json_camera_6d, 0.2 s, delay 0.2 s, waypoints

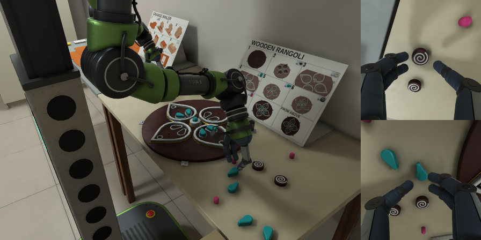R 170 125 815, 5 84 53, -36 -48 80, 24, tips 0 -22 145, 12 20 146, -12 20 147. L -134 -233 1418, 5 85 53, 82 27 -51, 42, tips 0 30 145, 12 -29 147, -12 -29 147. Base. Camera 598, -5 -85 -53
{"right": {"position": [0.170, 0.125, 0.815], "rotation": [-0.931, 0.232, -0.281, -0.361, -0.483, 0.798], "gripper": 0.024, "thumb": [0.000, -0.022, 0.145], "index": [0.012, 0.020, 0.146], "middle": [-0.012, 0.020, 0.147]}, "left": {"position": [-0.134, -0.233, 1.418], "rotation": [0.572, -0.457, 0.681, 0.819, 0.271, -0.506], "gripper": 0.042, "thumb": [0.000, 0.030, 0.145], "index": [0.012, -0.029, 0.147], "middle": [-0.012, -0.029, 0.147]}, "base": [0.000, 0.000, 0.000]}

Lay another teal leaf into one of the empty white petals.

{"right": {"position": [0.169, 0.131, 0.820], "rotation": [-0.933, 0.230, -0.278, -0.357, -0.481, 0.801], "gripper": 0.028, "thumb": [0.000, -0.024, 0.145], "index": [0.012, 0.022, 0.146], "middle": [-0.012, 0.022, 0.146]}, "left": {"position": [-0.135, -0.232, 1.418], "rotation": [0.572, -0.457, 0.681, 0.819, 0.270, -0.506], "gripper": 0.042, "thumb": [0.000, 0.030, 0.145], "index": [0.012, -0.029, 0.147], "middle": [-0.012, -0.029, 0.147]}, "base": [0.000, 0.000, 0.000]}
